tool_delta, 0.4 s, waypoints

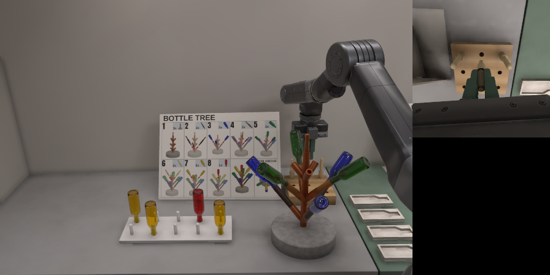R 317 586 1248, -1 100 -1, 100 1 4, 9. Base. Camera 712, -2 37 93, 100 5 0

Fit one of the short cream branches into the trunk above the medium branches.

R371499413542477501491 B500500500
